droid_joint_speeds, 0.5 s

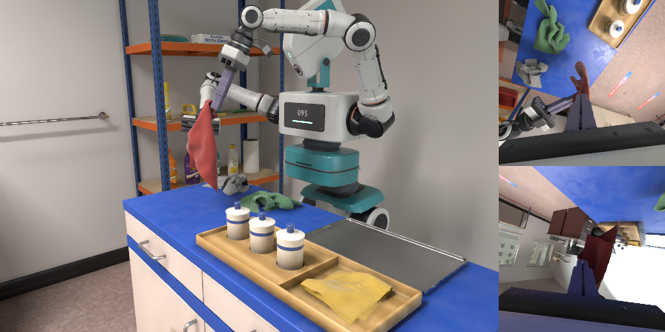R joints 126 48 -133 115 -40 -13 -38, 578 -51 217, 65 73 -20, -76 64 -11, 2. L joints 151 7 -136 68 -23 70 164, 539 32 324, 32 -25 -91, 77 63 9, 2. Torso joints 218. Base. Camera 1114 934 404, -59 -77 -24, -79 61 -1

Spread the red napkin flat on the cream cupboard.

[0.48, -0.17, -0.14, -0.18, 0.13, 0.78, 0.03, 1.00, -0.11, 0.14, 0.17, 0.02, -0.20, 0.10, -0.28, 0.96, 0.002, 0.000, 0.000, 0.000]
